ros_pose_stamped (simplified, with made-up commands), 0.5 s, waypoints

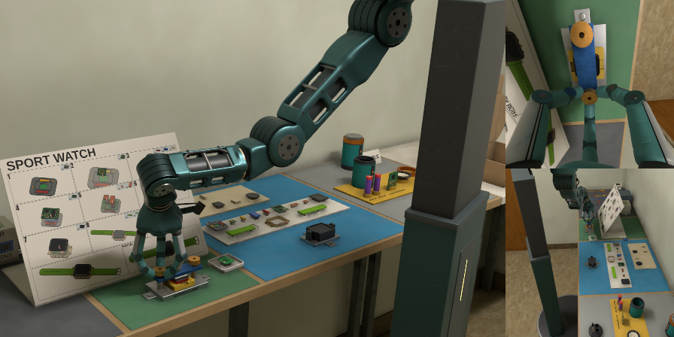R 336 406 57, 0 0 -100, -61 79 0, 22, tips 0 -20 151, 17 10 151, -16 9 151. Base. Camera -474 1323 694, 51 -80 -32, -83 -56 5
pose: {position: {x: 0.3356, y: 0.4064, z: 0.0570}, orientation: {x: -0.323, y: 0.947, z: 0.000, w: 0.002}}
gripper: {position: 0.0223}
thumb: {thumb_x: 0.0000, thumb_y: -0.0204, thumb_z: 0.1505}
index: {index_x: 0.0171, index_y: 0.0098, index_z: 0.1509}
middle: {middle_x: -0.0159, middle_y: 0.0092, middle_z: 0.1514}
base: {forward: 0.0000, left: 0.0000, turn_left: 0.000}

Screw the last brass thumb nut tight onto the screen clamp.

pose: {position: {x: 0.3361, y: 0.4059, z: 0.0568}, orientation: {x: -0.659, y: 0.752, z: -0.002, w: 0.000}}
gripper: {position: 0.0219}
thumb: {thumb_x: 0.0000, thumb_y: -0.0194, thumb_z: 0.1496}
index: {index_x: 0.0175, index_y: 0.0095, index_z: 0.1508}
middle: {middle_x: -0.0163, middle_y: 0.0088, middle_z: 0.1510}
